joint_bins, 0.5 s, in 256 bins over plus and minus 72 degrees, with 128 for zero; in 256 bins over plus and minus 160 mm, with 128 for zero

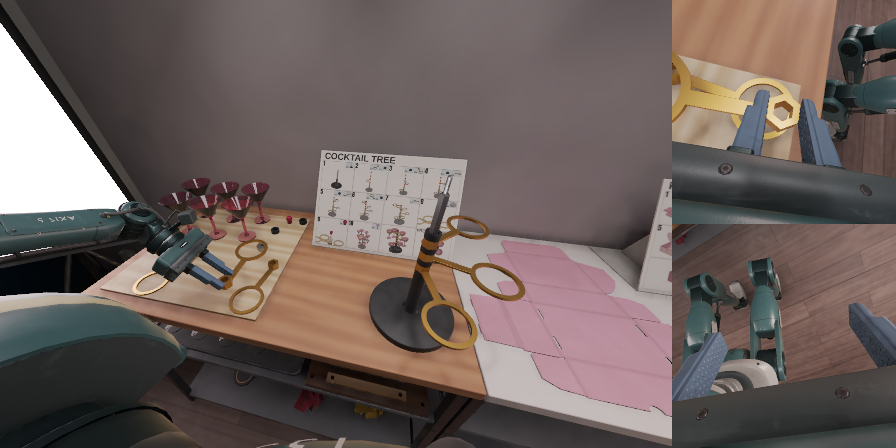R joints 145 72 -97 139 -43 106 -107, 215 -250 306, 0 0 -100, 0 -100 0, 110. L joints 50 105 -75 101 -32 66 -102, 319 423 104, 19 -71 -67, -97 -26 0, 27. Torso joints 330. Base. Head 25 34. Camera 109 38 497, 75 35 -56, 43 -90 0

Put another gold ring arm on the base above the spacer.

128 128 128 128 128 128 128 255 132 121 156 146 115 123 176 0 128 128 128 128 128 128
